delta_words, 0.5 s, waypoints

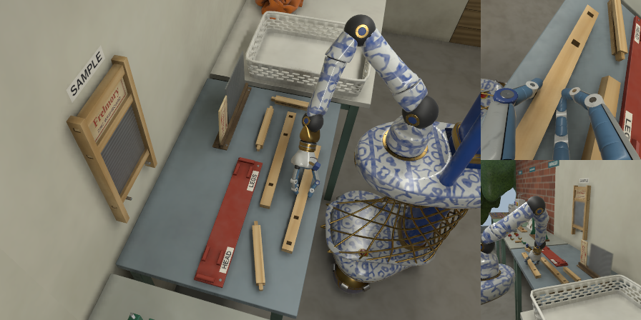R 192 1269 815, -17 75 -64, -96 0 27, 23, tips 0 -41 150, 7 5 147, -7 5 147. Base. Camera 1291, -1 80 60, 100 1 0

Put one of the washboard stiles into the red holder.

R up 90 tipaway 0 close 15t500520496i494485493m504486494
